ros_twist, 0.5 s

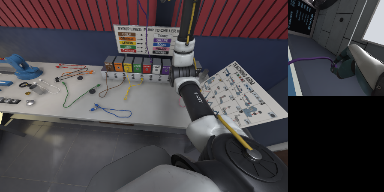R 579 -225 723, 95 23 19, -30 74 60, 2, tips 16 34 124, 16 57 125, 7 45 63, -10 43 56, -22 42 51. Base. Head -25 48. Camera 80 -34 600, 58 -28 -76, -42 -91 1

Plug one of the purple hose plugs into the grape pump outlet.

twist: {linear: {x: 0.000, y: -0.008, z: -0.001}, angular: {x: 0.00, y: 0.00, z: 0.00}}
gripper: {position: 0.000}
thumb: {thumb_x: -0.002, thumb_y: 0.000, thumb_z: 0.000}
index: {index_x: 0.000, index_y: 0.000, index_z: 0.000}
middle: {middle_x: 0.000, middle_y: 0.000, middle_z: 0.000}
ring: {ring_x: 0.000, ring_y: 0.000, ring_z: 0.000}
little: {little_x: 0.000, little_y: 0.000, little_z: 0.000}
cmd_vel: {linear: {x: 0.000, y: 0.000}, angular: {z: 0.000}}
head: {pan: 0.00, tilt: 0.00}
